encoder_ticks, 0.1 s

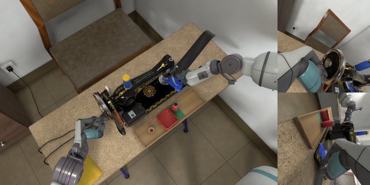R joints 62 88 -50 115 125 -22 -111, 657 -406 789, 70 1 -71, 2 100 3, 0, tips 21 46 153, 24 70 155, 9 55 92. L joints 67 52 -42 128 53 -46 101, 652 30 896, -1 -92 -38, -95 -12 30, 0, tips 30 -54 100, 27 -55 152, 8 -54 93. Torso joints 330. Base. Camera 324 61 1800, 35 -21 -91, -59 -81 -3
2758,3051,1475,3354,3467,1796,783,0,21,46,153,24,70,155,9,55,92,2807,2638,1569,3506,2653,1520,3201,0,30,-54,100,27,-55,152,8,-54,93,330,0,0,2048

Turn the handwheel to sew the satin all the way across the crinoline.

2757,3049,1474,3350,3471,1794,777,0,21,46,153,24,69,155,9,55,93,2876,2615,1573,3494,2702,1468,3200,0,30,-55,99,27,-53,151,8,-54,93,330,0,0,2048
